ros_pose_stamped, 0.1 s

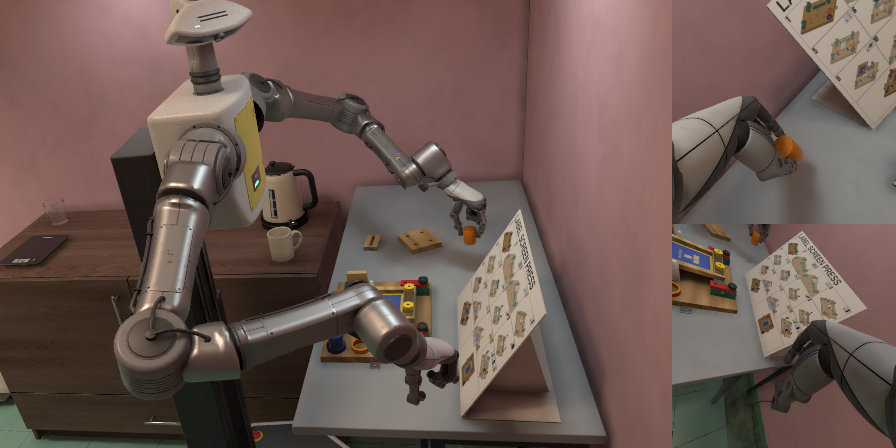R 465 -441 151, 0 0 -100, 74 67 0, 17, tips 16 27 122, 17 75 123, 7 47 80, -11 43 71. L 643 188 128, 1 0 -100, -92 39 -1, 18, tips 15 -28 134, 17 -74 135, 7 -48 68, -11 -46 60. Base. Camera 399 -1259 922, -7 89 -45, 99 3 -11
right_pose: {position: {x: 0.4646, y: -0.4413, z: 0.1513}, orientation: {x: 0.404, y: 0.915, z: -0.002, w: 0.001}}
right_gripper: {position: 0.0172}
right_thumb: {thumb_x: 0.0159, thumb_y: 0.0274, thumb_z: 0.1218}
right_index: {index_x: 0.0173, index_y: 0.0746, index_z: 0.1232}
right_middle: {middle_x: 0.0069, middle_y: 0.0469, middle_z: 0.0799}
right_ring: {ring_x: -0.0107, ring_y: 0.0434, ring_z: 0.0712}
left_pose: {position: {x: 0.6429, y: 0.1880, z: 0.1280}, orientation: {x: -0.550, y: 0.835, z: -0.002, w: 0.005}}
left_gripper: {position: 0.0175}
left_thumb: {thumb_x: 0.0147, thumb_y: -0.0275, thumb_z: 0.1344}
left_index: {index_x: 0.0166, index_y: -0.0740, index_z: 0.1352}
left_middle: {middle_x: 0.0071, middle_y: -0.0484, middle_z: 0.0677}
left_ring: {ring_x: -0.0107, ring_y: -0.0462, ring_z: 0.0600}
base: {forward: 0.0000, left: 0.0000, turn_left: 0.000}

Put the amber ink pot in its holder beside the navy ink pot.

right_pose: {position: {x: 0.4647, y: -0.4412, z: 0.1513}, orientation: {x: 0.404, y: 0.915, z: -0.002, w: 0.001}}
right_thumb: {thumb_x: 0.0165, thumb_y: 0.0280, thumb_z: 0.1218}
right_index: {index_x: 0.0169, index_y: 0.0746, index_z: 0.1232}
right_middle: {middle_x: 0.0069, middle_y: 0.0469, middle_z: 0.0800}
right_ring: {ring_x: -0.0107, ring_y: 0.0434, ring_z: 0.0708}
left_pose: {position: {x: 0.6006, y: 0.1429, z: 0.1267}, orientation: {x: -0.505, y: 0.863, z: -0.001, w: 0.000}}
left_gripper: {position: 0.0024}
left_thumb: {thumb_x: 0.0158, thumb_y: -0.0426, thumb_z: 0.1312}
left_index: {index_x: 0.0184, index_y: -0.0597, index_z: 0.1313}
left_middle: {middle_x: 0.0071, middle_y: -0.0480, middle_z: 0.0680}
left_ring: {ring_x: -0.0106, ring_y: -0.0460, ring_z: 0.0602}
base: {forward: 0.0001, left: 0.0000, turn_left: 0.000}
